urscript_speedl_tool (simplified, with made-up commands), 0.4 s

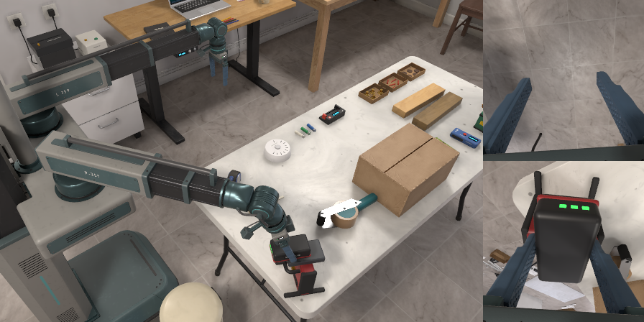R 139 1019 658, 35 94 6, -17 0 99, 60. L -98 1034 1535, 0 100 0, -62 0 78, 80. Camera 1938, 0 71 70, 100 0 0

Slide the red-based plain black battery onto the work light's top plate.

right: speedl(in_tool([-0.034, 0.001, 0.021, 0.01, 0.09, 0.00]), a=5)
right: rq_move(97)
left: speedl(in_tool([0.000, 0.000, 0.000, 0.00, 0.00, 0.00]), a=5)
left: rq_move(0)
